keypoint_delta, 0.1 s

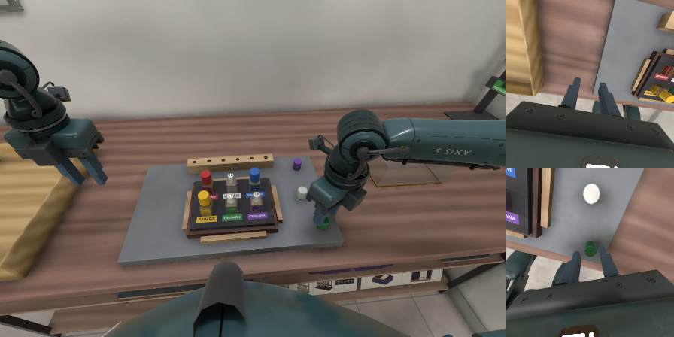R 156 407 263, -1 100 0, 81 1 59, 34. L -318 317 289, 0 100 1, 100 0 5, 34. Base. Camera 478, 0 71 70, 100 0 0

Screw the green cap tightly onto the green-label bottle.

R501507500 L500500500 B500500500
